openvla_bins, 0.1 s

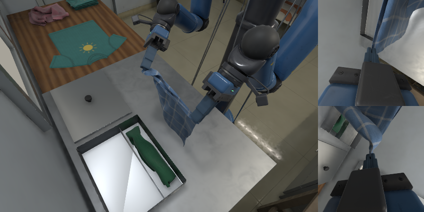R -44 -135 618, -34 93 -14, 37 -1 -93, 2. L 104 27 501, -54 75 39, 60 2 80, 2. Base. Camera 729, 2 -58 -81

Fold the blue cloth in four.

128 128 129 127 112 122 1 128 128 128 128 128 128 0 128 128 128
